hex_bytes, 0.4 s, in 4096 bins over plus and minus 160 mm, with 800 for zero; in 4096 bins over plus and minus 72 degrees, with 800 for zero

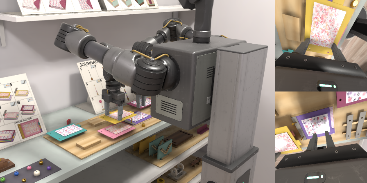R 25 563 1456, 0 100 0, 67 0 74, 27. L -105 561 1308, 0 100 -1, 74 0 -67, 74. Base. Camera 1466, 0 32 95, 100 -1 0

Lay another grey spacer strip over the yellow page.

763CBE806800800800C12C8E7897FB80080080061D800800800
